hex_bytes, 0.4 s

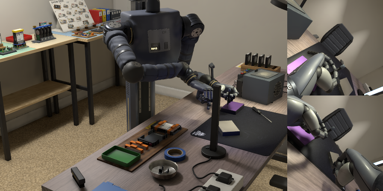R 295 732 1746, 10 92 -39, 83 -29 -48, 0, tips 21 44 81, 17 48 125, 6 44 75, -10 40 66, -23 39 60. L 406 703 1799, -11 11 -99, -99 -5 10, 0, tips 18 -36 106, 19 -54 107, 7 -45 63, -10 -43 56, -22 -42 51. Base. Camera 798, 0 36 93, 100 1 0

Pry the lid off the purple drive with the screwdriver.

800800800800800800FFF8008008008008008008008008008008008008008008007F07DC812800800800FE6800800800800800800800800800800800800800800800800800800
